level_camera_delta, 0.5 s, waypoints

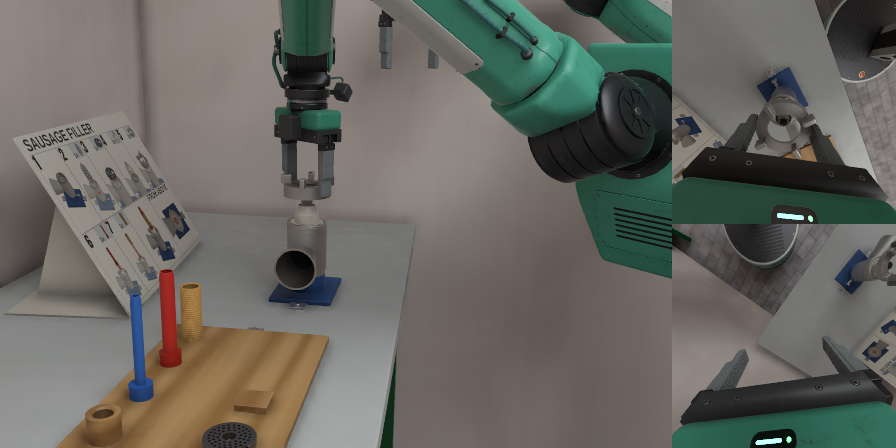R 140 24 1310, 0 100 0, -80 0 -61, 110. L -43 213 1063, 1 100 0, 66 -1 -75, 75. Camera 393, 0 25 97, 100 -2 0

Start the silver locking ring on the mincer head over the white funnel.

R500500500 L499514500500500500490
